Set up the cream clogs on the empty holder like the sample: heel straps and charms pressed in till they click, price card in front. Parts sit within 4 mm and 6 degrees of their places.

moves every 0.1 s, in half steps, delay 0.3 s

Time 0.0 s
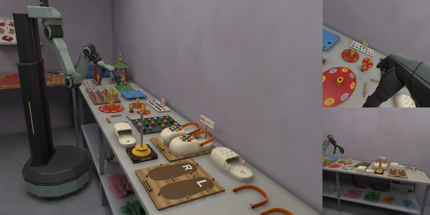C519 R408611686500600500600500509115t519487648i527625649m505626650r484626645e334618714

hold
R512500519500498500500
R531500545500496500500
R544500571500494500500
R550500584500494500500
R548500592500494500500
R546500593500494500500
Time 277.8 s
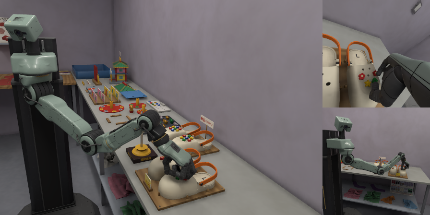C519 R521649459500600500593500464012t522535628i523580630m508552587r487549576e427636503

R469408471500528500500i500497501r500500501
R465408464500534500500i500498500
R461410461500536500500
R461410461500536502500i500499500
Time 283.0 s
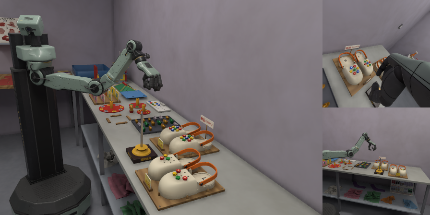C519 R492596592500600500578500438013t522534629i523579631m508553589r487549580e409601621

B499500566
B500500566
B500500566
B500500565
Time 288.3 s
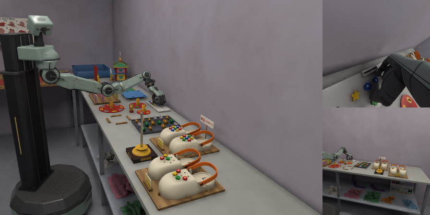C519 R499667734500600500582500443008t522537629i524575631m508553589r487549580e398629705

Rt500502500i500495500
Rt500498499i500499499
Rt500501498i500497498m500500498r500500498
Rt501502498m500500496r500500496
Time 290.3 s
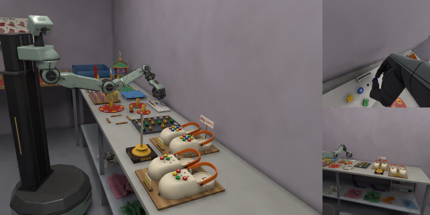C519 R498648735501600500584499445004t522538629i524570631m508553582r487550572e400622707

R486406528500476500500
R484406529500474500500
R483408531500472500500
R484408529500472500500
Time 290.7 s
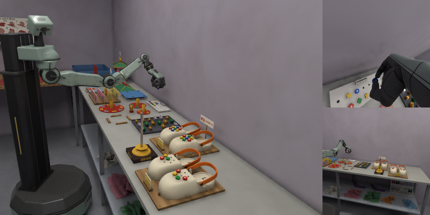C519 R495627740500600500591500458004t522538629i524570631m508553582r487550572e402612709

R484412529500474500500
R484418527502476500500
R487432524502480500500
R492448519500484500500
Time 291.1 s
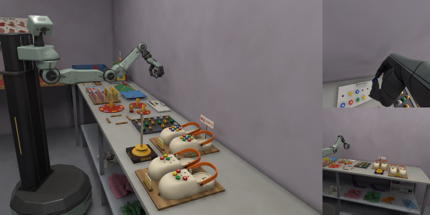C519 R492607747501600500598499479004t522538629i524570631m508553582r487550572e402600712

R496472509
hold
hold
hold
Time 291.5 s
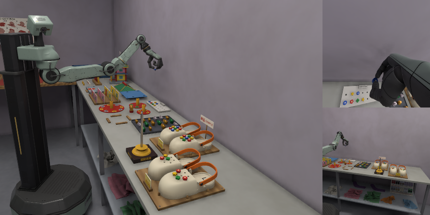C519 R490595751500600500600500490004t522538629i524570631m508553582r487550572e401590712

hold
B500500497
B500500491
B500500483
B500500477
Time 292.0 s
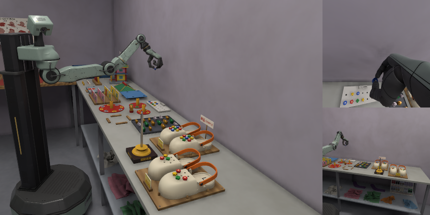C519 R490595751500600500600500490004t522538629i524570631m508553582r487550572e402590712

R501498496 B500500471
B500500465
R500500498 B500500459
B500500454
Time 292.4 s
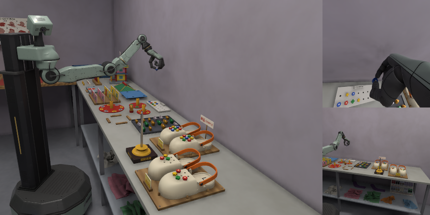C519 R495595739500600500599500484004t522538629i524570631m508553582r487550572e405590705

R500500498 B500500450
B500500446
B500500442
B500500439
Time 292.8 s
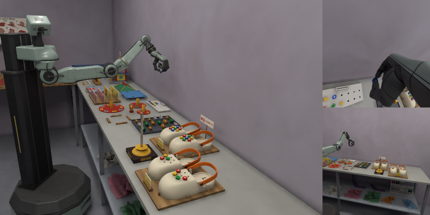C519 R504595712500600500596500471004t522538629i524570631m508553582r487550572e410590689

R498498498 B500500436
B500500434
R500500498 B500500434
B500500434
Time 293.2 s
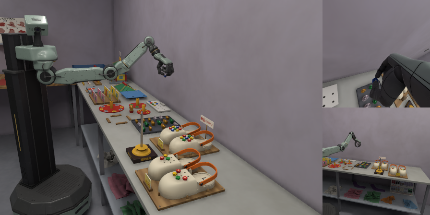C519 R510595673500600500589500454004t522538629i524570631m508553582r487550572e414590667

B500500433
B500500434
B500500436
B500500438
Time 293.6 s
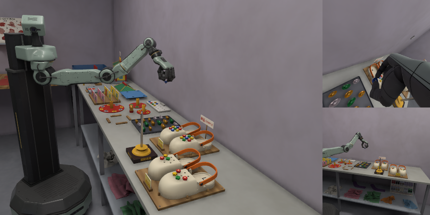C519 R508595628500600500578500437004t522538629i524570631m508553582r487550572e413590642

B500500441
B500500445
R500500502 B500500448
B500500452
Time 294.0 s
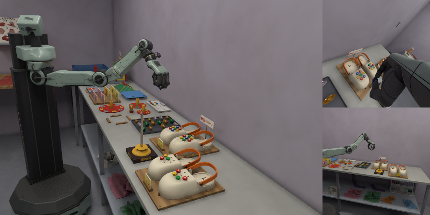C519 R498595586500600500564500423004t522538629i524570631m508553582r487550572e407590619

B500500458
B500500464
B500500469
R502500502 B500500475
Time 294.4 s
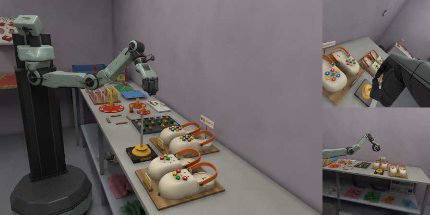C519 R484595556500600500551500414004t522538629i524570631m508553582r487550572e400590603

B500500482
R501498504 B500500489
B500500495
B503500499
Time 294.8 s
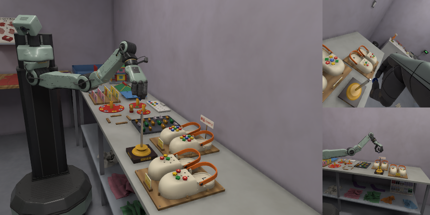C519 R474595540500600500543500410004t522538629i524570631m508553582r487550572e395590595

R500500500 B510500500
B518500500
B526500500
B534500501
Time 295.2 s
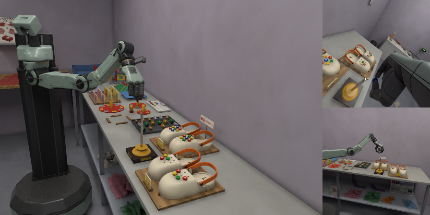C519 R472595537500600499541499409004t522538629i524570631m508553582r487550572e396590593

B540500501
B546500500
B551500500
B555500500
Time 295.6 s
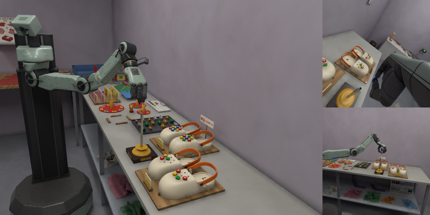C519 R478595525500600499541499409004t522538629i524570631m508553582r487550572e402590580

B557500500
B559500500
B561500500
B561500500
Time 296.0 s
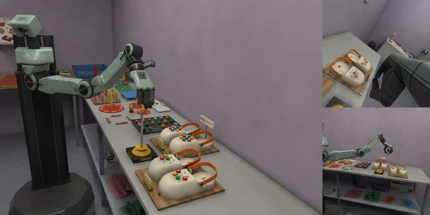C519 R488595504500600500541500409004t522538629i524570631m508553582r487550572e412590558

B559500500
B556500501
R500498502500498500500 B552500501
R500498502 B548500500
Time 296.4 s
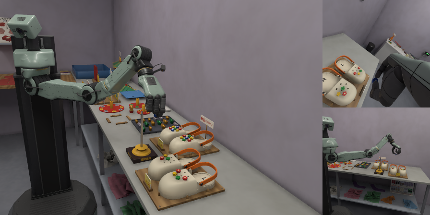C519 R499595479500600500541500409004t522538629i524570631m508553582r487550572e423590533

B542500500
B536500500
B529500500
B522500500
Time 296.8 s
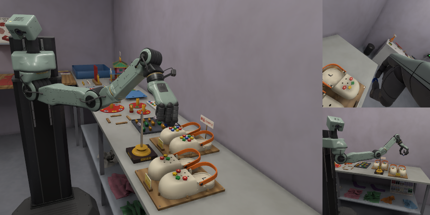C519 R509595459500600500542500409004t522538629i524570631m508553582r487550572e432590513

B514500500
hold
hold
hold
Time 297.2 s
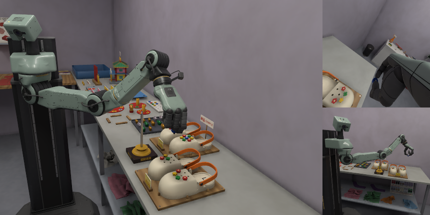C519 R514595448500600500542500409004t522538629i524570631m508553582r487550572e437590504

hold
hold
hold
hold
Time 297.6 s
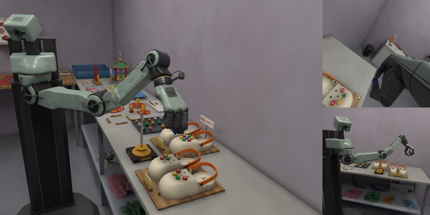C519 R514595448500600500542500409004t522538629i524570631m508553582r487550572e437590504

hold
hold
hold
R509532514500488500500
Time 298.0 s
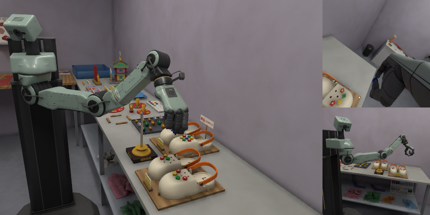C519 R514595448500600500542500409004t522538629i524570631m508553582r487550572e437590504

R517566528500474500500
R524586534500468500500
R527590536500466500500
R525590538500466500500
